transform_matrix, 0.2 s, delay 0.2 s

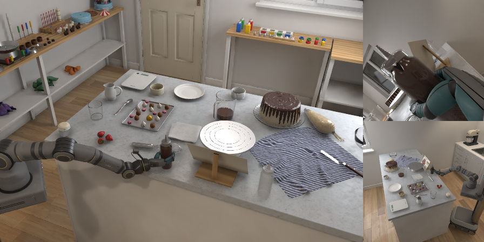R 759 -112 73, 83 54 15, 55 -83 -2, 31, tips 13 18 104, 17 66 104, 3 56 105. Base. Camera 289 -1345 1162, 33 76 -57, 92 -39 1
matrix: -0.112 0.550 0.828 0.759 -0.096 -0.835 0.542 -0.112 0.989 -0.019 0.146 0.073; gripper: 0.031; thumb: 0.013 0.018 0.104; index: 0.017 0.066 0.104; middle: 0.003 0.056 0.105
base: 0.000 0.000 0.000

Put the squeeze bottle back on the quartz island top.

matrix: -0.109 0.550 0.828 0.759 -0.096 -0.835 0.542 -0.111 0.989 -0.020 0.144 0.072; gripper: 0.039; thumb: 0.013 0.009 0.105; index: 0.017 0.078 0.103; middle: 0.004 0.064 0.105
